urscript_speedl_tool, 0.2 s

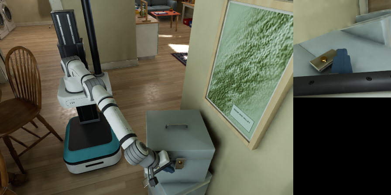R 106 706 447, 65 74 16, -74 67 -11, 0. Camera 1385, 0 58 81, 100 0 0

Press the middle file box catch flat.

speedl(in_tool([0.028, 0.210, -0.077, 0.16, 0.01, -0.56]), a=5)
rq_move(255)
